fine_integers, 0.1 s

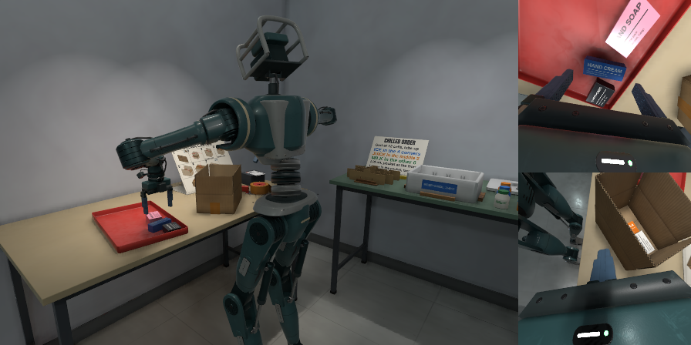R 325 -233 230, 0 67 -74, 94 25 23, 0. L 407 299 99, 0 1 -100, 5 -100 -1, 107. Base. Camera -720 956 552, 63 -74 -24, -76 -65 0
32456,-23341,23037,-14982,-21306,-8195,0,40662,29947,9910,-31307,-800,-38,10714,0,0,0

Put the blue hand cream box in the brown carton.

32454,-23366,23054,-14980,-21306,-8194,1,40661,29944,9312,-31301,-771,-28,10714,0,3,0
